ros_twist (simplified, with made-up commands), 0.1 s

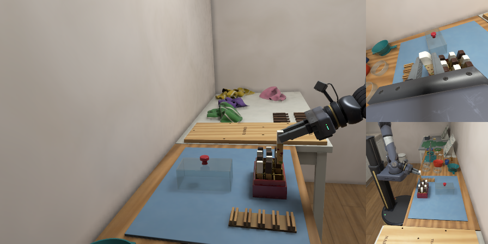R 389 -181 191, 91 9 -40, 10 -99 1, 26. Base. Camera 360 604 463, 37 -89 -27, -93 -36 -8

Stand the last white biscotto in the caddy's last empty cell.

twist: {linear: {x: -0.001, y: -0.004, z: -0.113}, angular: {x: 0.00, y: 0.00, z: 0.00}}
gripper: {position: 0.024}
cmd_vel: {linear: {x: 0.000, y: 0.000}, angular: {z: 0.00}}
